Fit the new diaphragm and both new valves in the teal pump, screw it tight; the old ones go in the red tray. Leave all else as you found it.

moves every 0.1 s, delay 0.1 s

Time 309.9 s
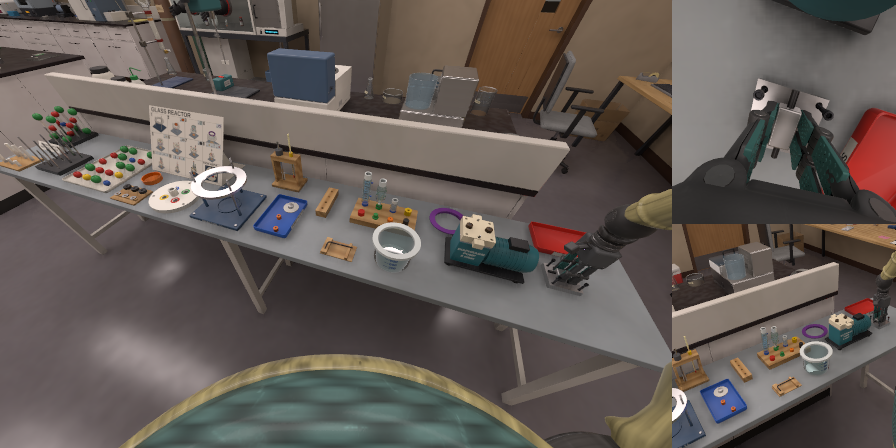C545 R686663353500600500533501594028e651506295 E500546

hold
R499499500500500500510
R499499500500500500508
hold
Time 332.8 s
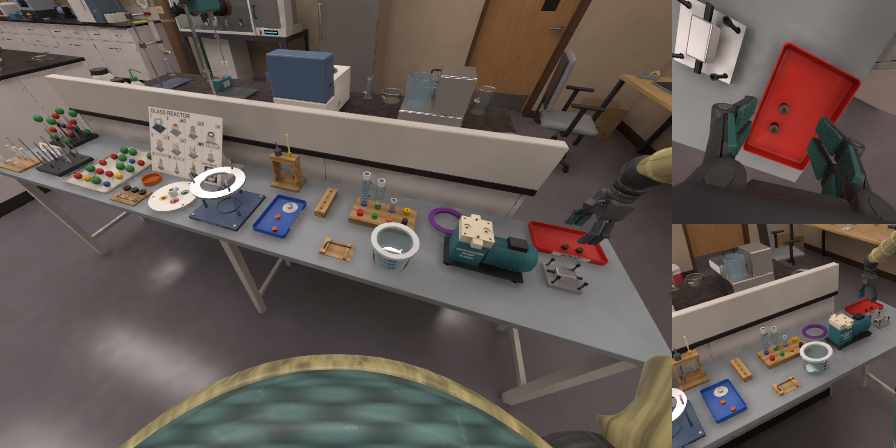C545 R706646384500600501516500599086e652517302 E500546

R477464498499481500500
R472471498499482500500
R469476498500482500500
R464482498500482501500e498486486
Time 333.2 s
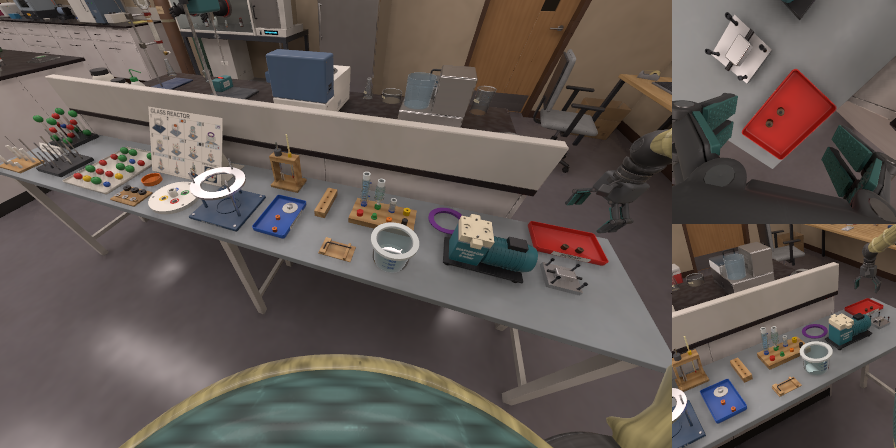C545 R698630383501600500488500599112e649505294 E500546

R460487496499482501500e498487487
R456494496499482501500e495487490
R453499496500482501500e492486493
R449501496500482501500e490485495
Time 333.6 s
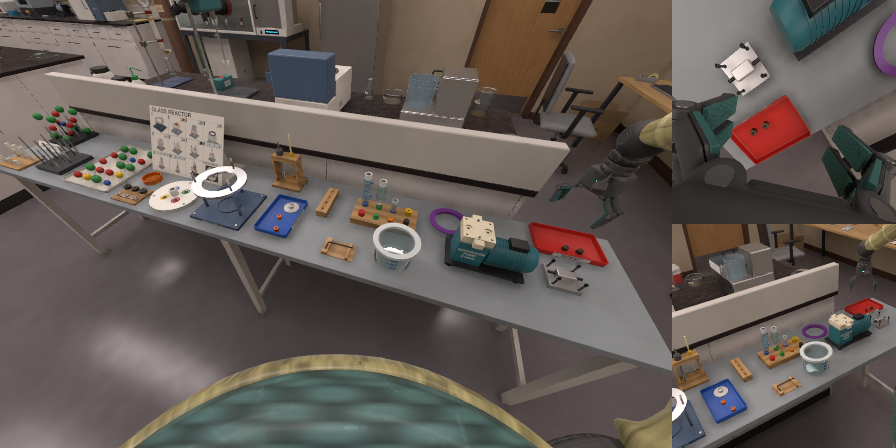C545 R680624382500600500458500591112e648496288 E500546

R446498496500482500500e489486497
R445497496500482500500e489487498
R445498495500482500500e489489499
R446499496499482501500e489490500
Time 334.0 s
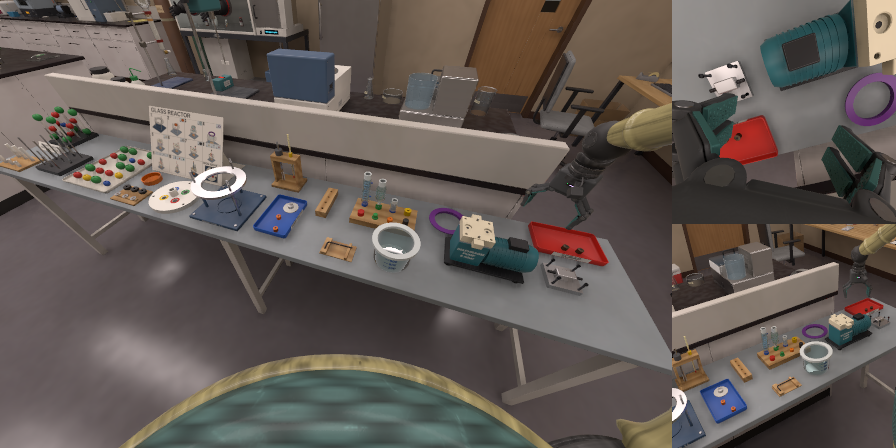C545 R659624380501600500438500578112e643491287 E500546

R447501496499483501500e489491502
R447500496500482501500e488491503
R447499496500482501500e488492503
R449498496500483500500e489494505
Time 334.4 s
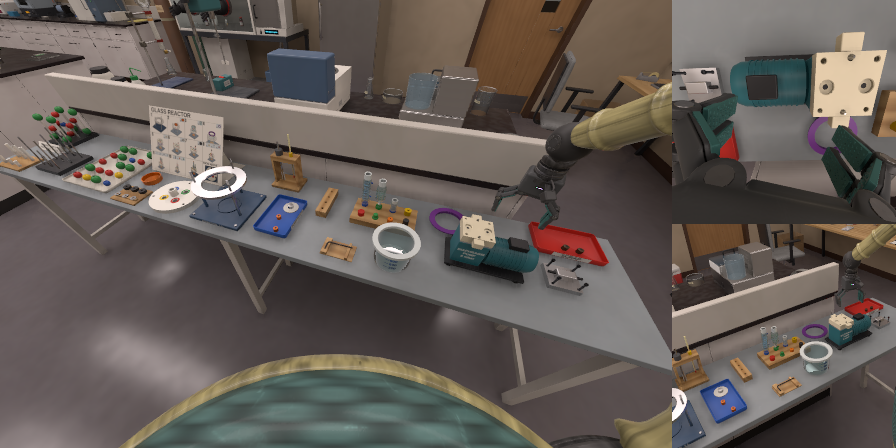C545 R636624378500600500419500559112e637486288 E500546

R454500496500485500500
R466507497500487501500
R477513498500489501500
R489514499500494501500
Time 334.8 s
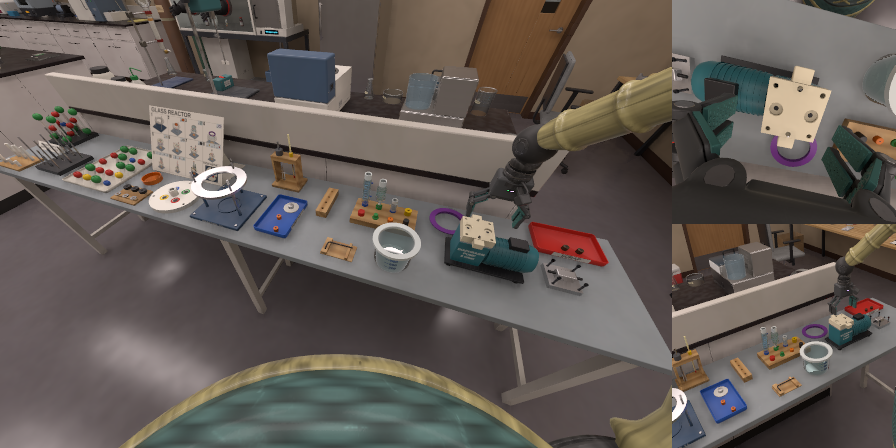C545 R617625377501600500407501538112e632483291 E500546

R497511500500498501500
R500506500
hold
hold
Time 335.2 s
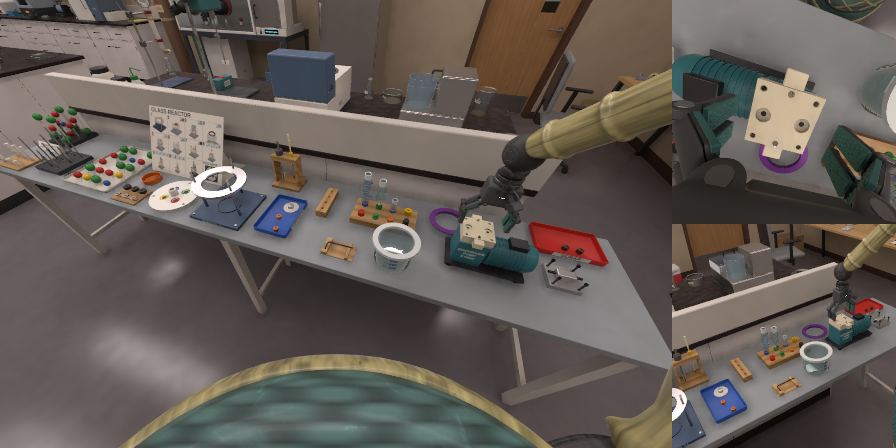C545 R614630376500600500405500532112e632485294 E500546

hold
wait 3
R500501500
R501501500
hold
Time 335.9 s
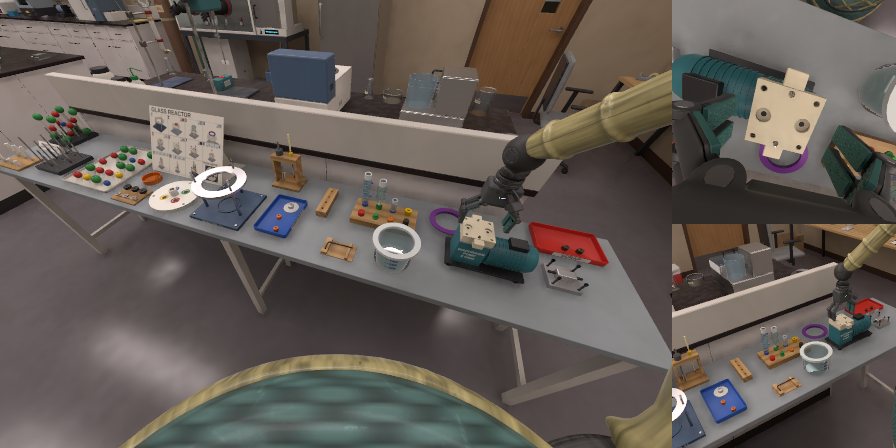C545 R615630376500600500405500533112e632486294 E500546

hold
hold
R499507500
R500514499
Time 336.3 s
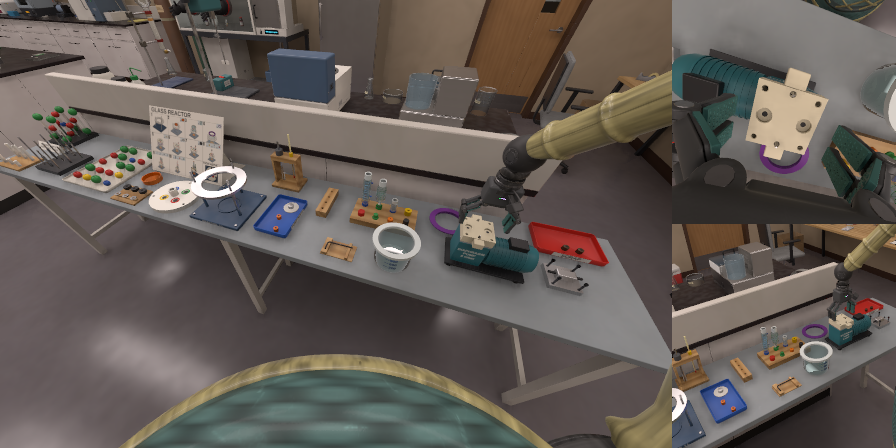C545 R615630376500600500405500533112e632486294 E500546

R500517500e500508510
R500514500e500507509
R500511499e500505507
R500508499500500499500e500504506
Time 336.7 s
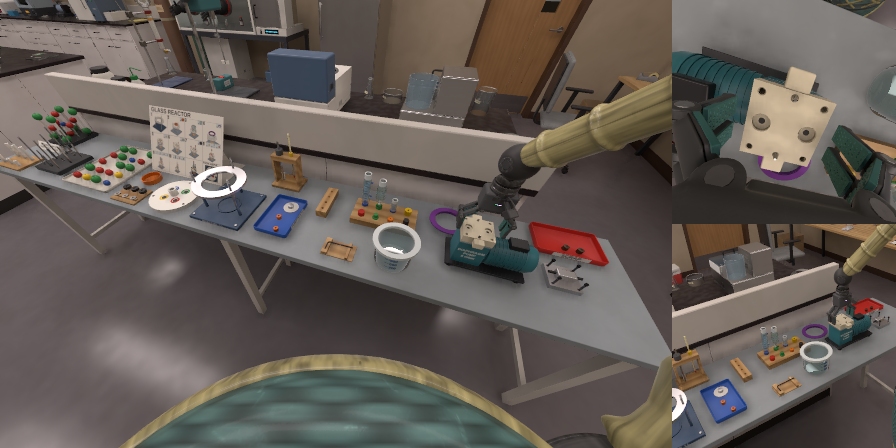C545 R615636376500600500406500533112e632488298 E500546

R499505500e500503503
Re500501501
hold
R500499500500500500467
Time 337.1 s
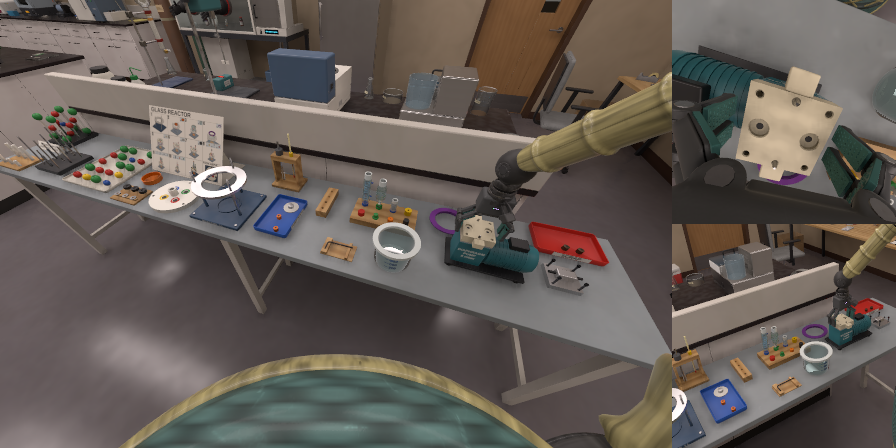C545 R615639376500600500406501533112e632490300 E500546

hold
hold
hold
R500500499
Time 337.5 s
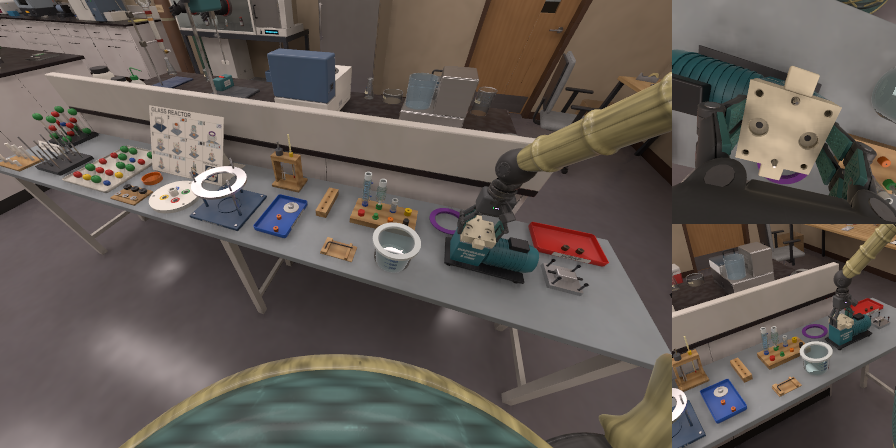C545 R615639376500600500406501533090e632490300 E500546

hold
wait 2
R500489499
R500477500
R504469502
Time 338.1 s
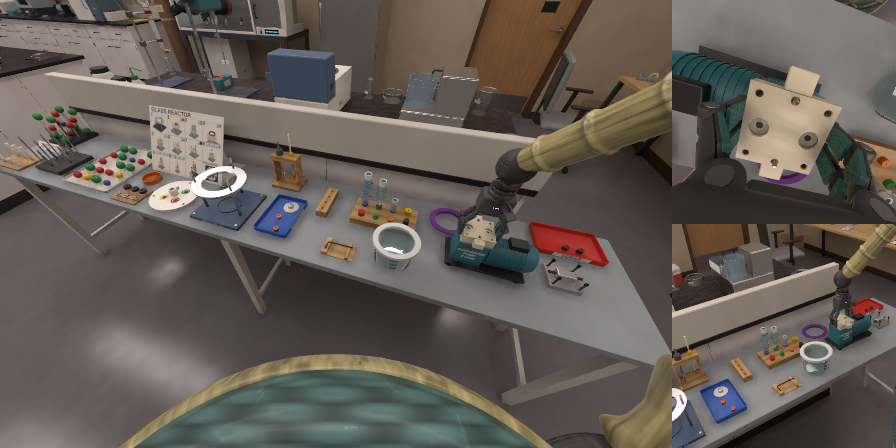C545 R615638376500600500406500533090e632489299 E500546

R510467506
R528478516
R541492525e521517498
R547499530e524525504
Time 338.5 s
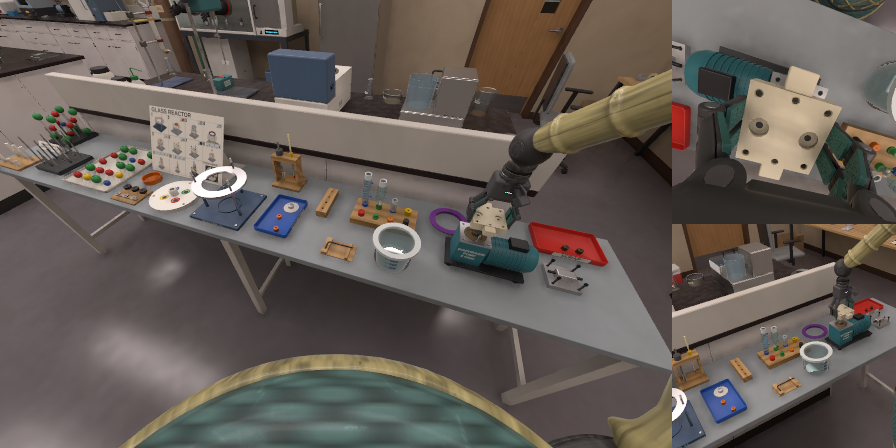C545 R621626380501600500406501533090e635486293 E500546

R548500530
R545504528
R543510527
R538523525e513532518
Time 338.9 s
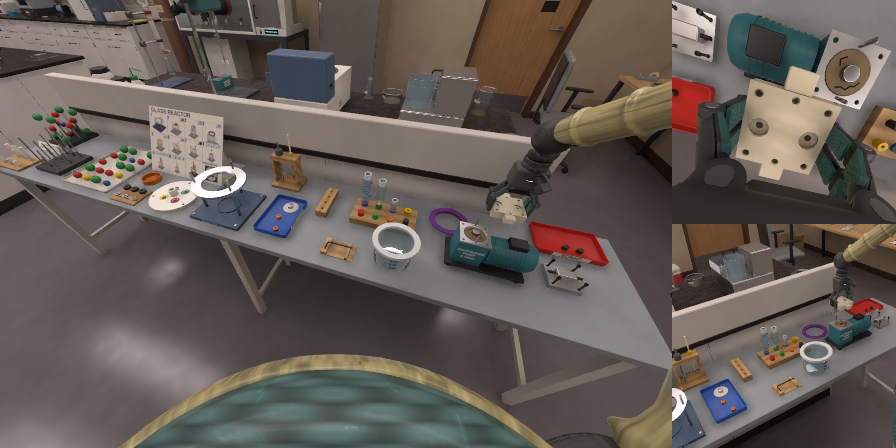C545 R641627392500600499406500533090e643498296 E500546

R533536520
R524546514
R514549509
R505548505e504530520
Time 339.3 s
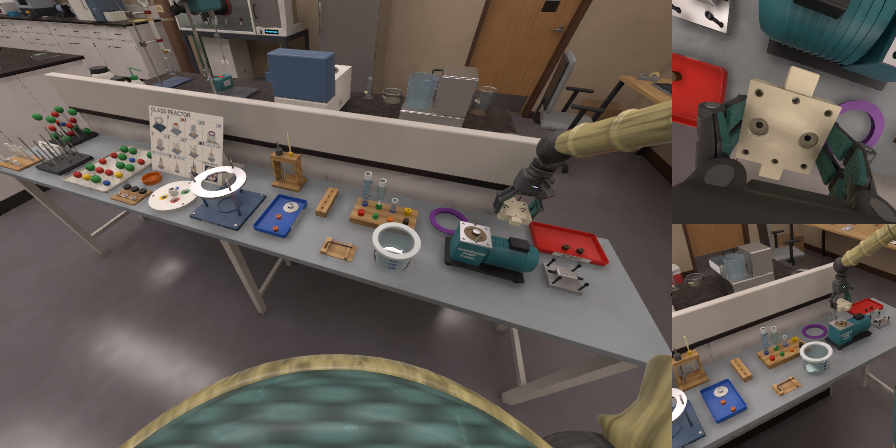C545 R656642401500600499406500533090e648512305 E500546

R500544502e503528517
R498538500
R498531499
R498520500
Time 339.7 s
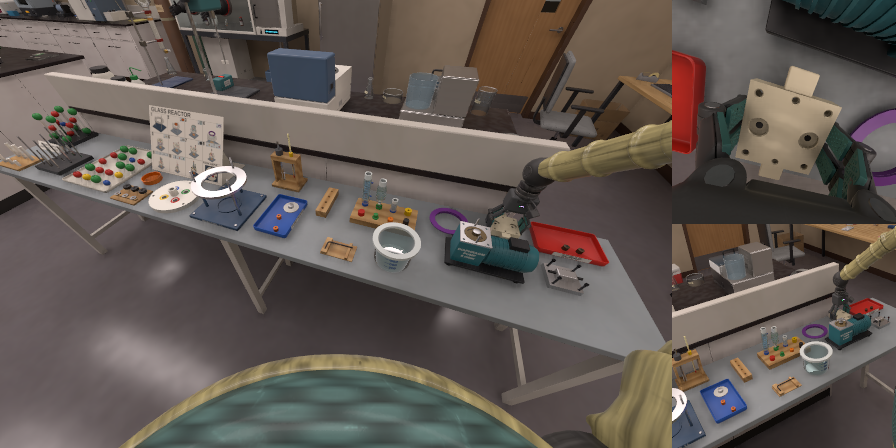C545 R658662402500600499406501533090e649524313 E500546

R498512499
R498504499
R499501499
hold
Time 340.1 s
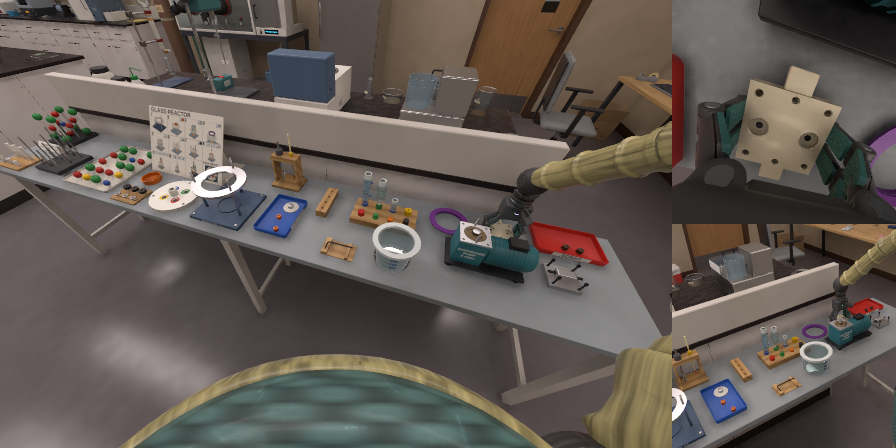C545 R658669402500600500406500533090e649528316 E500546

hold
R500498500
hold
hold
hold
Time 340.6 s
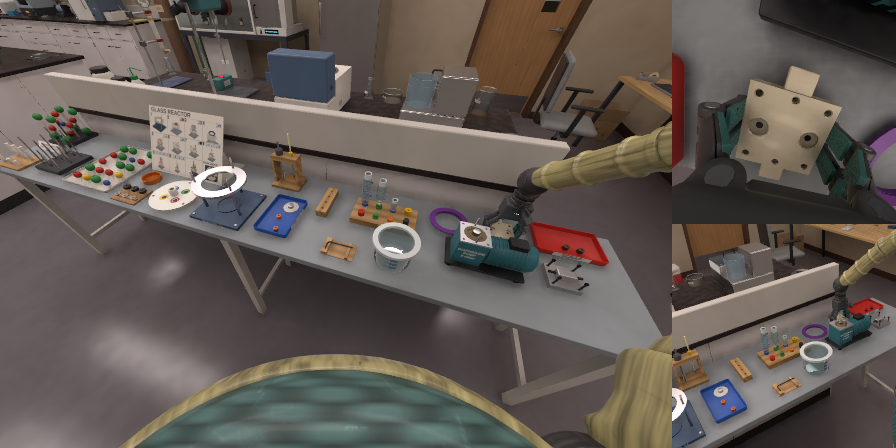C545 R658669402500600500406500533090e649528315 E500546

R499500500500500500513
hold
R499499499
R499499499
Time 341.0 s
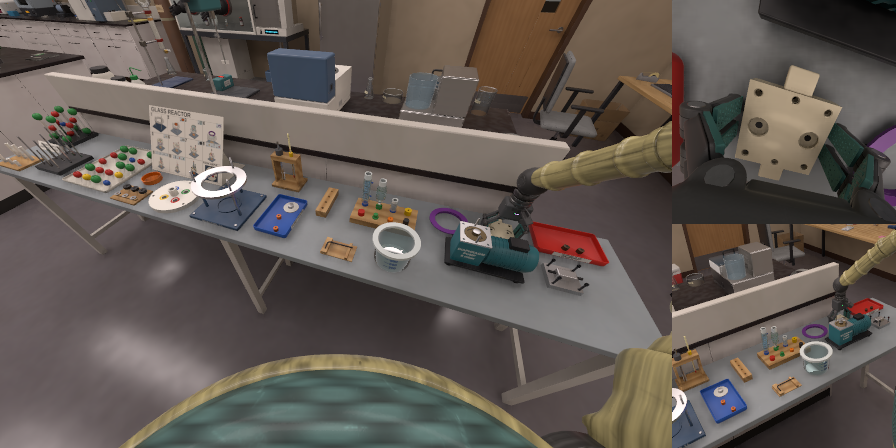C545 R658669402500600500406500533103e649528316 E500546

hold
hold
R499490500
R499478500500500500460
R499464500500500500460
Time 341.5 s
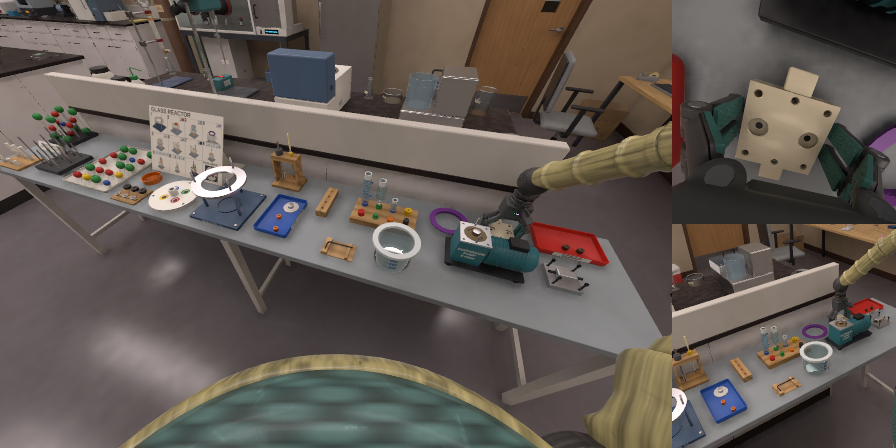C545 R658668402500600500406500533103e649527315 E500546

R498456499500500500460e501477484
R497451499500500500460e500473481
R495450496500500500480e498472481
R489450494e495470480
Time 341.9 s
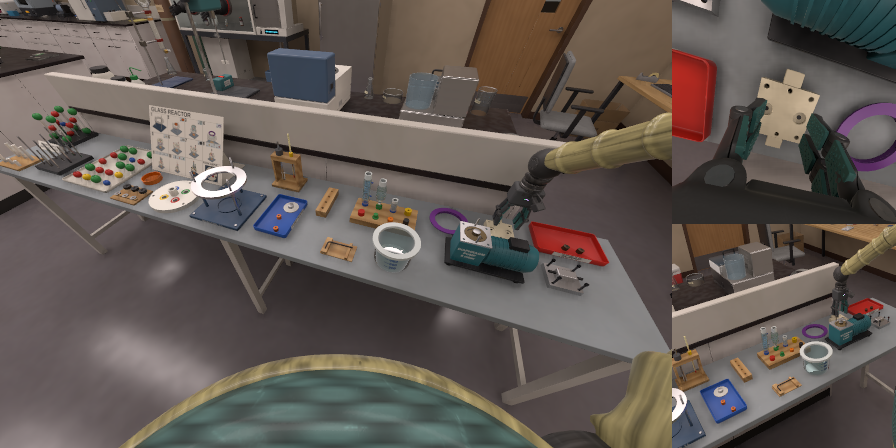C545 R657650402500600500406500533047e649517308 E500546

R482453490e493469480
R474459485e491468480
R466468480e489469481
R460479476e487472484
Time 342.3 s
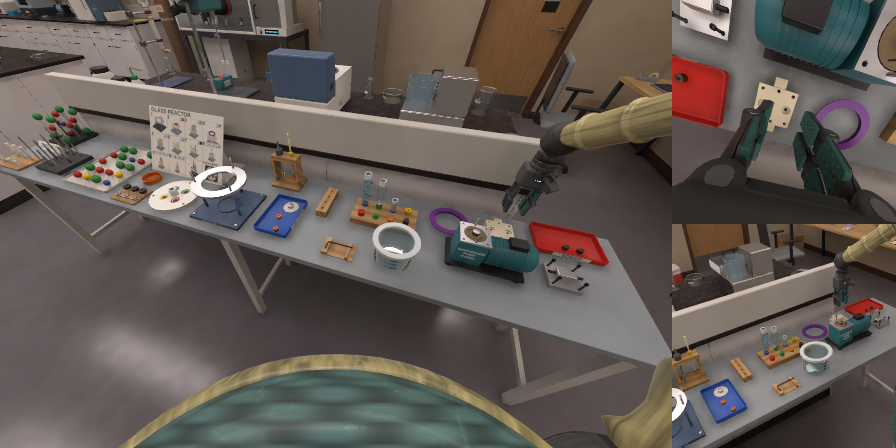C545 R650630398500600501406500533038e646503299 E500546

R457489474e485474488
R456495474e484477492
R456498474e483479494
R458500474e484482495
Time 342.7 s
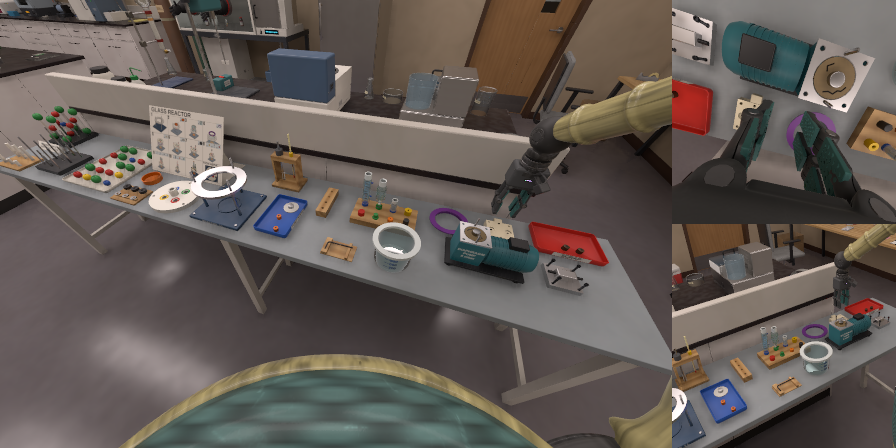C545 R633624387501600501406500533038e640491293 E500546

R462502477e485485497
R472507484e488492502
R482513489e493499506
R492514495
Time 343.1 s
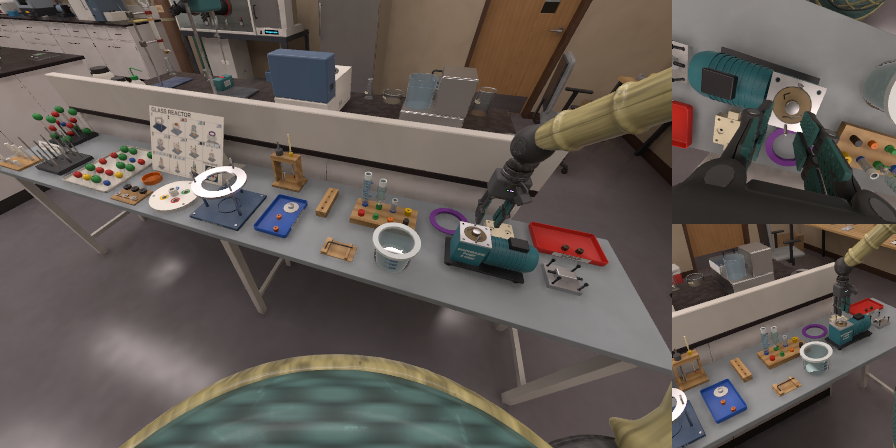C545 R617625378501600501406501533038e633484292 E500546

R498512499
R499506500
hold
hold
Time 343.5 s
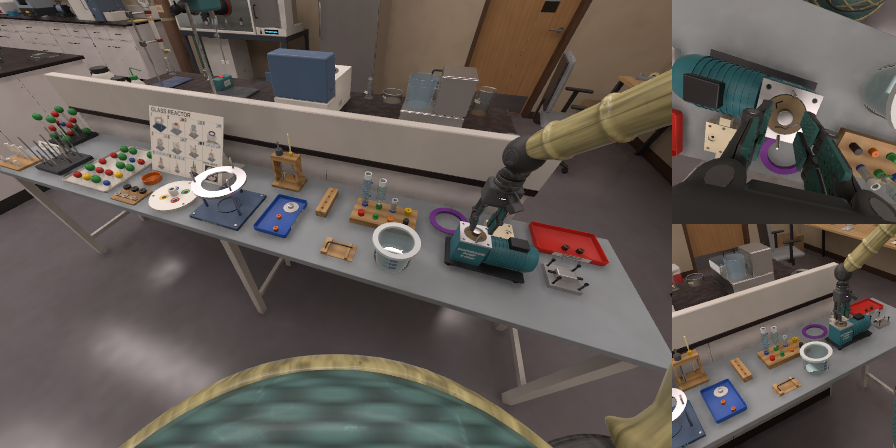C545 R615630376500600500406500533038e632485295 E500546

hold
hold
R500506500
R499512500
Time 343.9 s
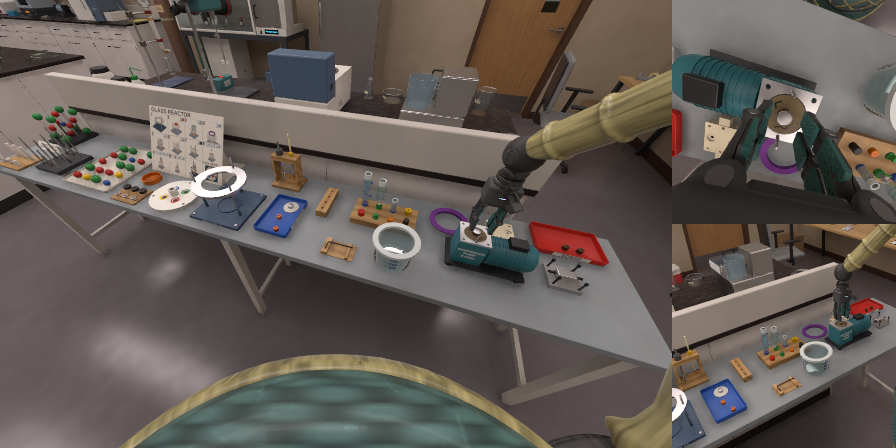C545 R615630376500600500406500533038e632485295 E500546

R498514500
R499512500
R499509499
R499507499
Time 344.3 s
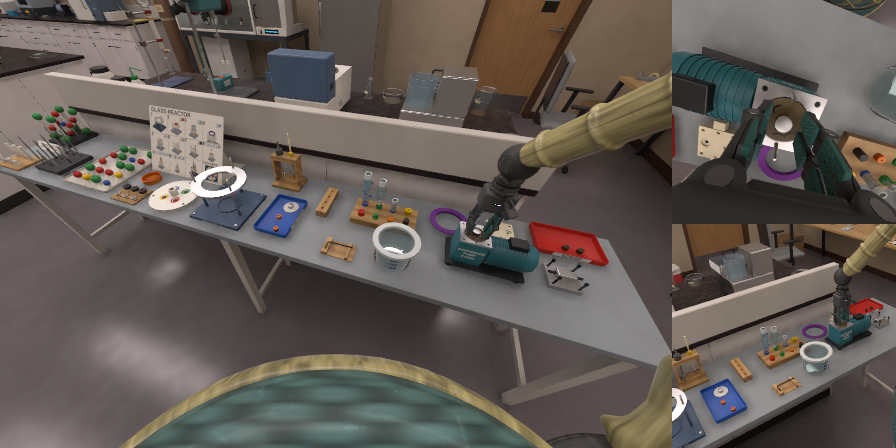C545 R615636376500600500406500533038e631488298 E500546

R499504500
hold
hold
R500500500500500500472
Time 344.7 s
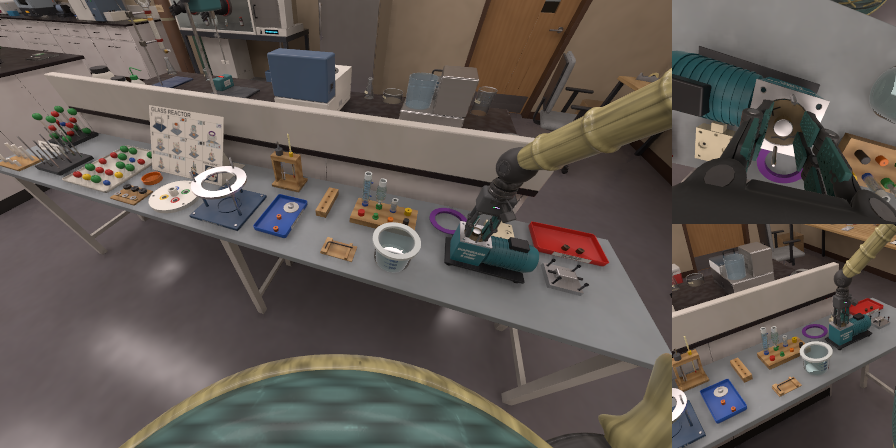C545 R615638376500600500406500533038e631488300 E500546

hold
hold
hold
hold
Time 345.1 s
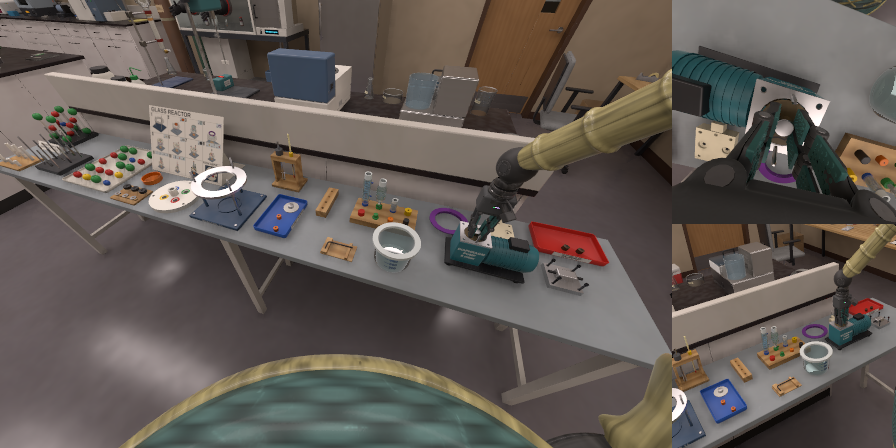C545 R615638376500600500406500533020e631489300 E500546

hold
R500488500e503496492
R501476500e505492484
R508468501
R518470503
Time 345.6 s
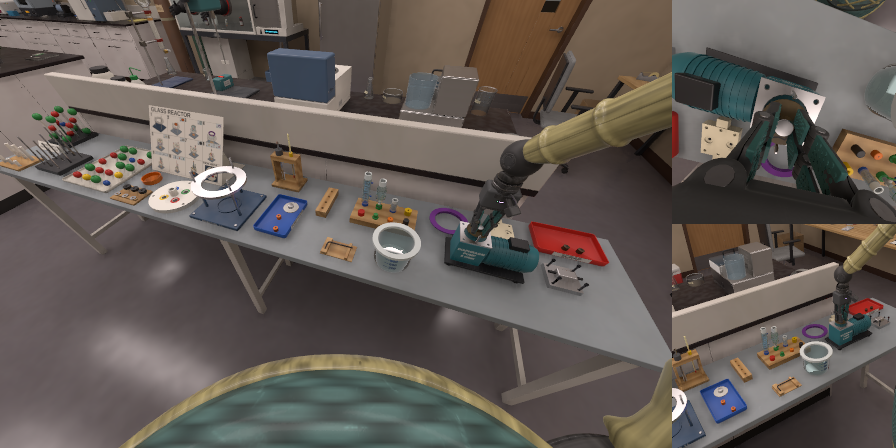C545 R615631376500600500405500533020e632487296 E500546

R533481507
R546494510e523514490
R553501512e526520492
R554501511e524520494
